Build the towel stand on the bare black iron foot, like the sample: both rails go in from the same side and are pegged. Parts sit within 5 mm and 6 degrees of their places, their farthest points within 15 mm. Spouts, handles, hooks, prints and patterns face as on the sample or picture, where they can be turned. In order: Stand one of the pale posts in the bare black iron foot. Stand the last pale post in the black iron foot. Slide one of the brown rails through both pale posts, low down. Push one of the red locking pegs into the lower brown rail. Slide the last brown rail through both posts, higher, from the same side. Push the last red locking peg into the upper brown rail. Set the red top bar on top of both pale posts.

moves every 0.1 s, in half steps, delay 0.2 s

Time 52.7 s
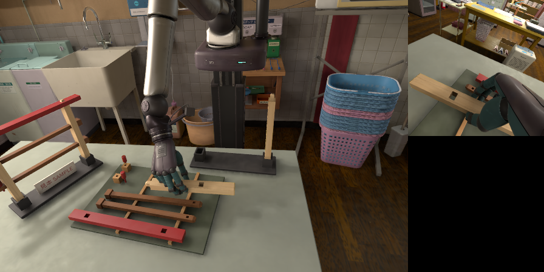C533 R475624382534594496486500401025t516527625i521567626m503567626r490540566l478539560e474499450

hold
hold
hold
hold
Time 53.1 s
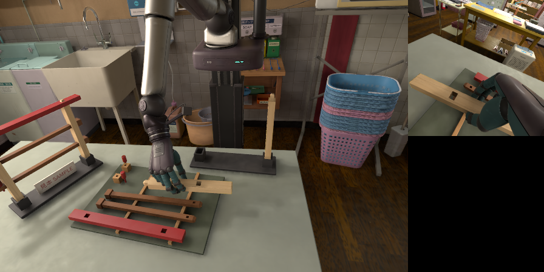C533 R474624382534594495486500401025t516527625i521567626m503567626r490540566l478539560e474500451

R500498504
R503492512501500502500
R508484523504502505500
R514468542508504512500
R522456560513508518500
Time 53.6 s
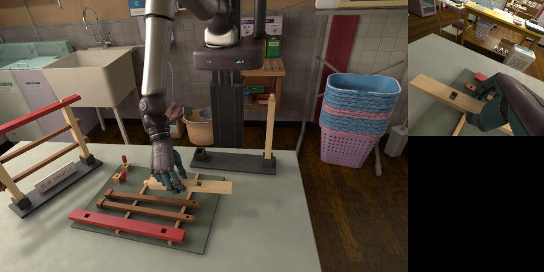C533 R474624383534594496486500401025t516527625i521567626m503567626r490540566l478539560e474498451

R528444577521510528500
R534438586527512536500
R536436585533512544500
R537436582535510548500
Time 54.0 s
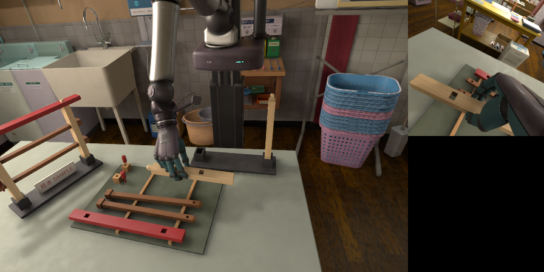C533 R478617393522598503481507402025t516527625i521567626m503567626r490540566l478539560e485484456

R534438577534506553500
R532440576533502555500
R529444570529496559500e626464538
R526446567526494563500e623476535
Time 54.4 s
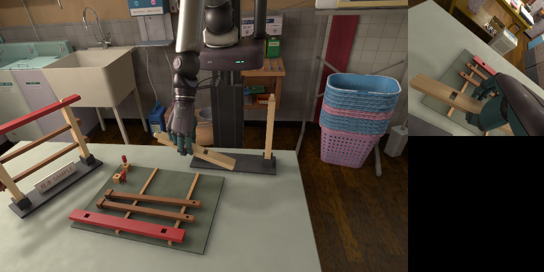C533 R483606408494598521472519406025t516527625i521567626m503568626r490540566l478539560e508471463

R525452561520488565500
R523456556517486567500
R521464552512482567500
R517470547508482567500
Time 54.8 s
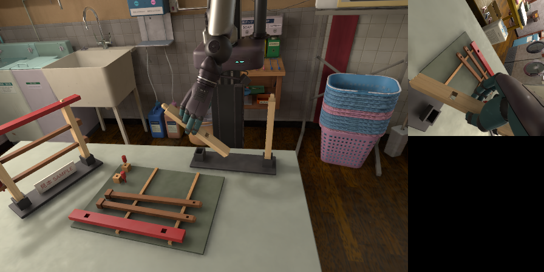C533 R486598419464587533468522408025t516527625i521567626m503568626r490540566l478539560e524468468

R514480542503480566500
R512492536498480564500
R509506531496482559500e613578478
R507516525494484551500
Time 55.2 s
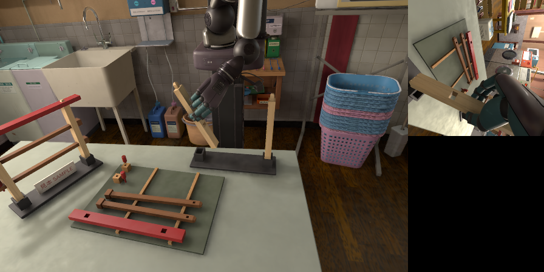C533 R488591428427561531471513405025t516527625i521567626m503568626r490540566l478539560e545473469

R504520518497488537500
R501520513498492525500
R499514507
hold
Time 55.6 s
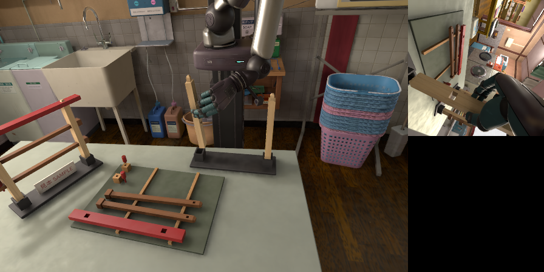C533 R489593431410538522478503403025t516527625i521567626m503568626r490540566l478539560e560486465

hold
hold
hold
hold
hold
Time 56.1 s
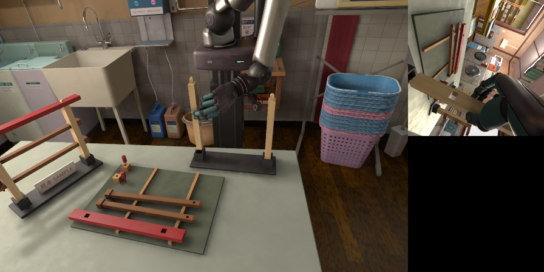C533 R489594431409535521478502402025t516527625i521567626m503568626r490540566l478539560e561489464

R497498503
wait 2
R497502503
R497506503
R495512504501502502500
R495516502
R496518502
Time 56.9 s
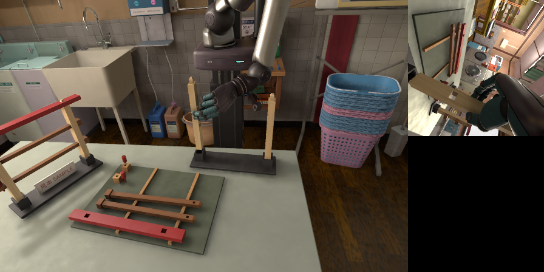C533 R488595432409535521478502402025t516527625i521567626m503568626r490540566l478539560e561489464

R497518503
R499516503
R497514503
R499512503
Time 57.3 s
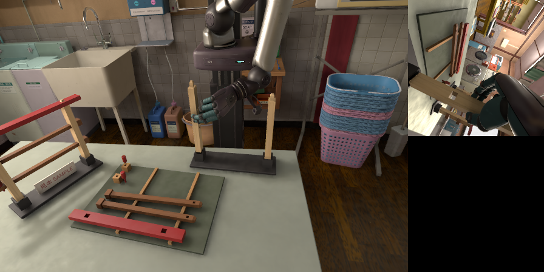C533 R488598432408534522477503403025t516527625i521567626m503568626r490540566l478539560e562492462

R499508503
R499506503
hold
hold
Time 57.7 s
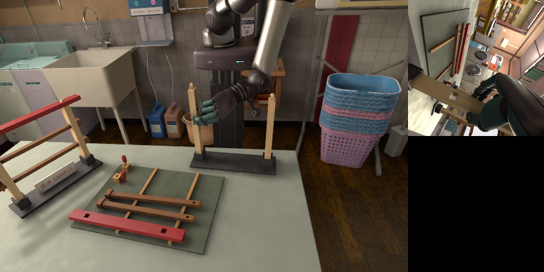C533 R488599432408533522477502403025t515527625i520567626m503568626r490540566l478539560e563494461

hold
Rt500501500i500499500m500498500
Rt501500500i500499500m500499500
Rt500498500i500502500m500502500
Rt501497500i500504500m500505500
R499500503500500500500t501490499i500510499m500511499
Rt501484499i501514499m501513499
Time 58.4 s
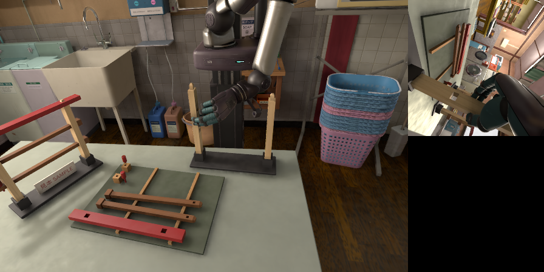C533 R488600432408534522477503403028t514525625i520568626m503568627r490540566l478539560e563495461

Rt500488499i502510499m502510499
Rt500494500i503505500m503504500
Rt500499500m502501500
hold
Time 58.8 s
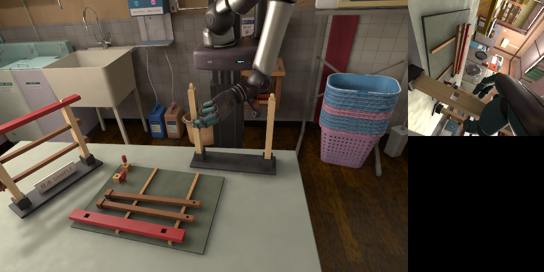C533 R488600432408534522477503403056t515511624i522582625m504582626r490540566l478539560e563495461

Rt500501500
hold
R497492503
R497480503498498496500
R497456503494498492500
R496428506489496485500
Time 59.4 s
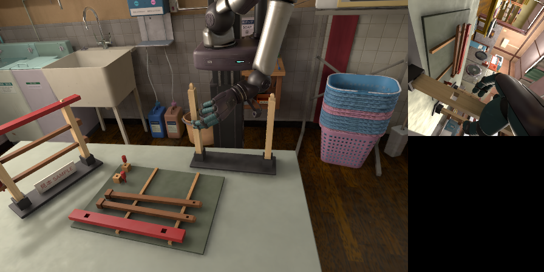C533 R488600432408534522477503403056t515511625i523583626m506583626r490540566l478539560e563494461

R494404507484492474500
R491392510479490463500
R490400511476488451500
R487418515476488445500
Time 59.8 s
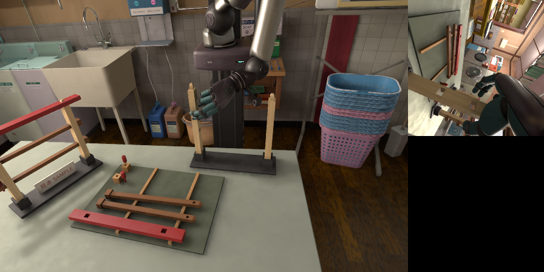C533 R488590432411542518480499402056t515511625i523583626m506583626r490540566l478539560e557481468

R486440513478488440500
R486460508482492436500
R486476504486494434500
R489488500491498436500
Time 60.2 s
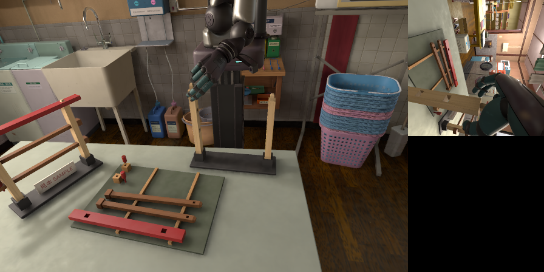C533 R487576433428569504486491401056t515511625i523583626m506583626r490540566l478539560e536459489

R489498500494500442500
R491504500497502449500
R491510500501502458500
R493512499502504466500
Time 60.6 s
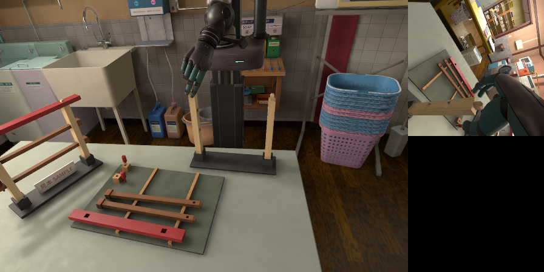C533 R486574433462593497484490402056t515511625i523583626m506583626r490540566l478539560e518452505

R493514499503504472500
R496516500502504475500
R496520500500504476500
R496528500500504476500
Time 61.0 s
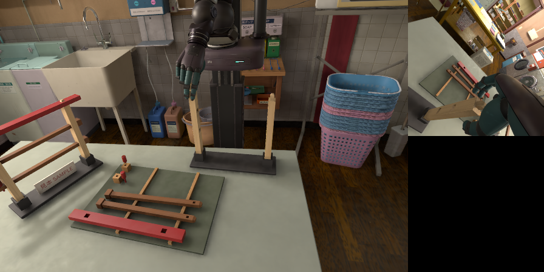C533 R486576432480598499480495402056t515511625i523583626m506583626r490540566l478539560e514452504

R495536498499504478500
R497544497500504480500
R498548495500504485500
R498550495
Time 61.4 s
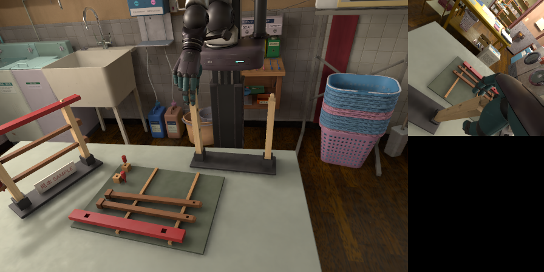C533 R486581432493600500478498403056t515511625i523583626m506583626r490540566l478539560e505453500

R498548496
R500542500
R501536502
R502532504
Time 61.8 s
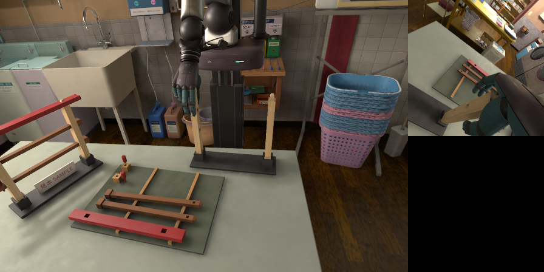C533 R485591431500600500476500403056t515511625i523583626m506583626r490540566l478539560e496458489

R501528502
R499522503
R499516503
hold
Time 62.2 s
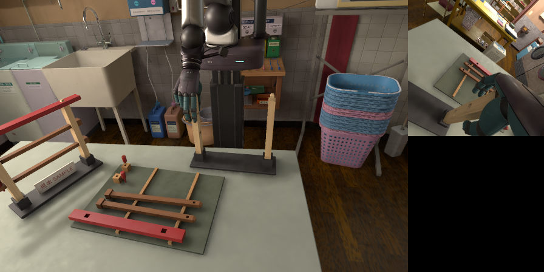C533 R486595430500600500476500403056t515511625i523583626m506583626r490540566l478539560e494460484

hold
hold
R500506504
R500510504
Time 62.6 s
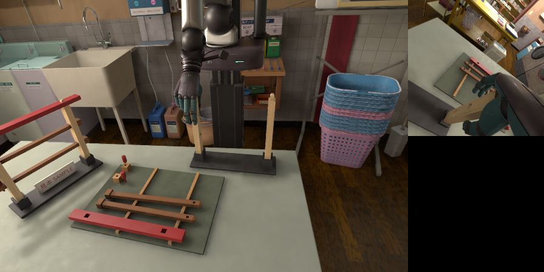C533 R486596430500600500476500403056t515511625i523583626m506583626r490540566l478539560e494461483

R500516504
R499520503
R499520503
R499518503
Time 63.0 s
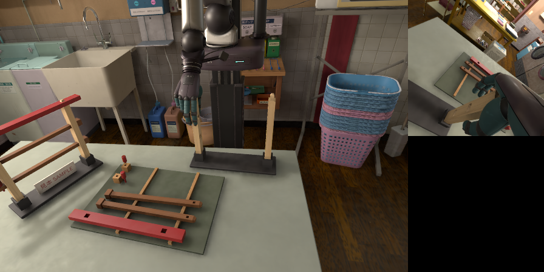C533 R486597431500600500476500403056t515511625i523583626m506583626r490540566l478539560e493461482

hold
R500512504
R500506504
R500498504
R500478504
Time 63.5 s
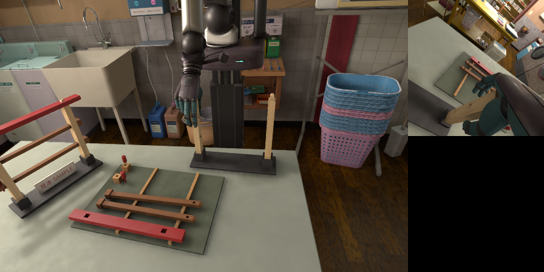C533 R486598430500600499476499403056t515511625i523583626m506583626r490540566l478539560e493462480

R501454506
R499430507
R500420509
R500430509
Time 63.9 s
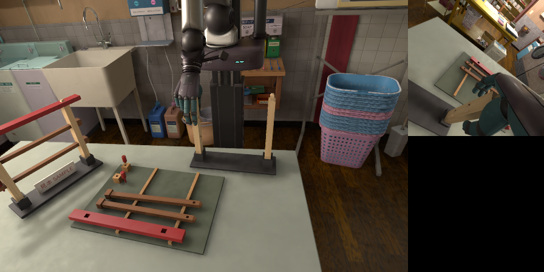C533 R486596430500600500476500403056t515511625i523583626m506583626r490540566l478539560e494460484

R500450504
R499472503
hold
hold
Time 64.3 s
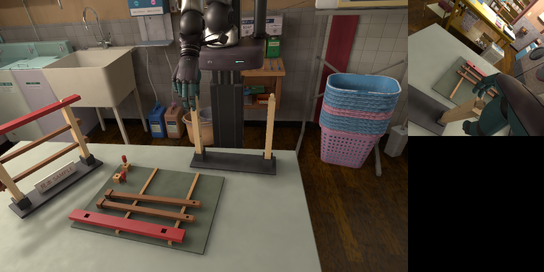C533 R486583432500600500476500403056t515511625i523583626m506583626r490540566l478539560e500454500

hold
R500488500
R499476498503500501500
R491456491506500504500
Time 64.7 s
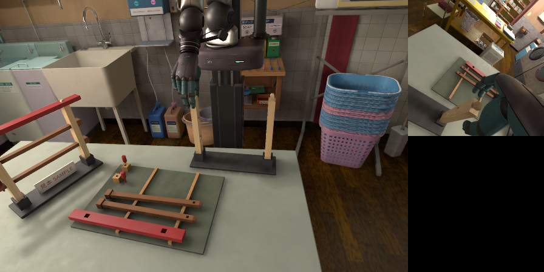C533 R486582432500600500476500403056t515511625i523583626m506583626r490540566l478539560e500453501

R483444481510502507500
R466448458516502511500
R452464441518502512500e500506470
R434496420519502513500e476520425
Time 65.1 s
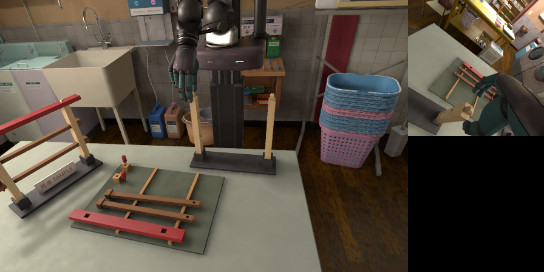C533 R483574428497600505475504403056t515511625i523583626m506583626r490540566l478539560e504452506

R420528413517504514500
R412556410512502512500
R410570411507502510500
R408580416501500508500
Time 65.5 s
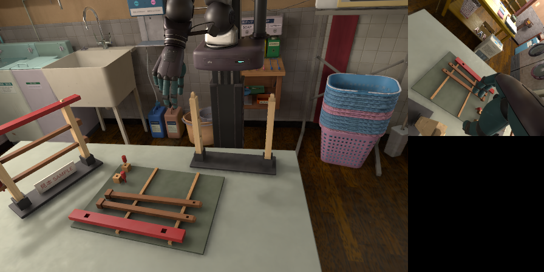C533 R472575416490598515473512404056t515511625i523583626m506583626r490540566l478539560e500455496

R407584419497500508500
R409588422494500505500
R408588425491498504500
R407590430488498503500
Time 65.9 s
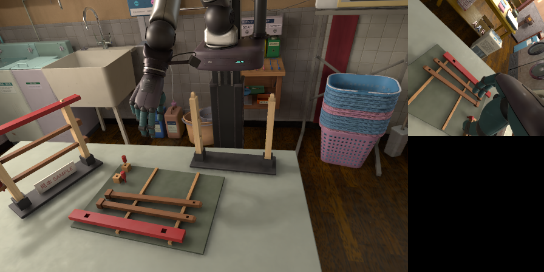C533 R456588401486597517472513405056t515511625i523583626m506583626r490540566l478539560e491465475

R408594431486498502500
R412598436486500502500
R417602441486500502500
R428600451487500501500
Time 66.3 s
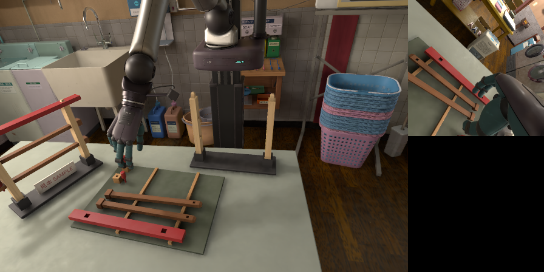C533 R439607387484598511473506404056t515511625i523583626m506583626r490540566l478539560e475486460

R440594463490500502500
R459574477
R477552488
R491528495
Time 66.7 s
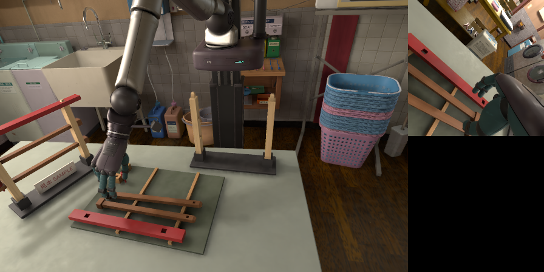C533 R428623379484598506473501404056t515511625i523583626m506583626r490540566l478539560e466503454

hold
hold
hold
hold
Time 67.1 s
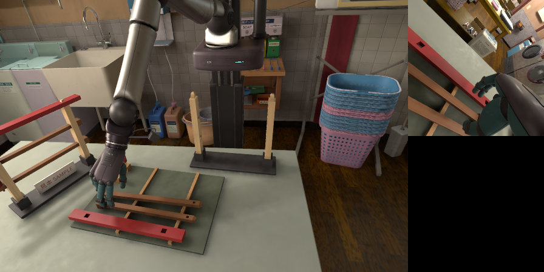C533 R426627378483598505473500404056t515511625i523583626m506583626r490540566l478539560e465507453

hold
hold
hold
R503498501
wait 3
R501502502t500506500i500495500m500494500
R499508503t500512500i500489500m500487500
